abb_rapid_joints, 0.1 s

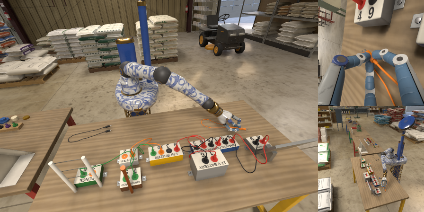R joints -34 77 39 71 33 -18 109, 466 646 45, 37 71 -59, -29 -52 -80, 8, tips 0 -9 143, 12 4 145, -13 4 145. Torso joints 578. Base. Camera 1035 107 714, -80 8 -60, 14 99 -6
MoveAbsJ [-34.3,77.0,39.1,71.1,32.8,-18.1,108.9], vmax, fine, tool0;
g_MoveTo 7.7;
Set_thumb [0.0,-9.5,143.5];
Set_index [12.3,3.7,144.8];
Set_middle [-12.7,3.9,145.1];
Set_torso [577.6];
Set_base [0.0,0.0,0.0];

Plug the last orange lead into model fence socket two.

MoveAbsJ [-34.5,76.3,38.7,71.4,33.7,-17.9,108.7], vmax, fine, tool0;
g_MoveTo 0.0;
Set_thumb [0.0,-8.4,142.8];
Set_index [2.5,2.1,140.7];
Set_middle [-1.6,1.1,140.1];
Set_base [0.0,-0.2,0.0];
